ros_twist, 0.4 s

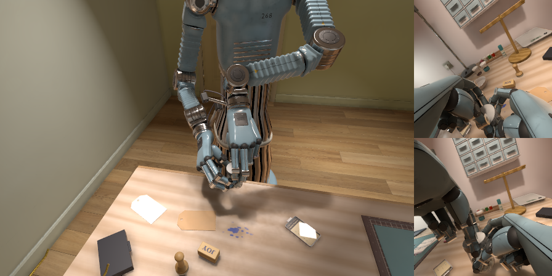R 541 -176 100, 38 77 -51, 90 -44 1, 38, tips 16 65 127, 27 119 128, 7 119 128, -10 64 58, -22 62 51. L 546 -170 136, -4 -5 -100, -100 4 4, 43, tips 15 -60 128, 25 -120 127, 7 -120 126, -9 -62 66, -21 -61 57. Camera 1008 -287 591, -80 8 -60, 13 99 -5

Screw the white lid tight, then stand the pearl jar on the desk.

right_twist: {linear: {x: 0.000, y: 0.000, z: 0.000}, angular: {x: 0.00, y: 0.00, z: 0.00}}
right_gripper: {position: 0.023}
right_thumb: {thumb_x: 0.000, thumb_y: 0.000, thumb_z: 0.000}
right_index: {index_x: 0.000, index_y: 0.000, index_z: 0.000}
right_middle: {middle_x: 0.000, middle_y: 0.000, middle_z: 0.000}
right_ring: {ring_x: 0.000, ring_y: 0.000, ring_z: 0.000}
right_little: {little_x: 0.000, little_y: 0.000, little_z: 0.000}
left_twist: {linear: {x: 0.000, y: 0.002, z: 0.000}, angular: {x: -0.01, y: -0.03, z: -0.37}}
left_gripper: {position: 0.027}
left_thumb: {thumb_x: 0.001, thumb_y: -0.008, thumb_z: -0.003}
left_index: {index_x: 0.000, index_y: 0.009, index_z: -0.002}
left_middle: {middle_x: 0.000, middle_y: 0.007, middle_z: -0.001}
left_ring: {ring_x: 0.001, ring_y: 0.001, ring_z: -0.009}
left_little: {little_x: -0.003, little_y: -0.002, little_z: -0.011}
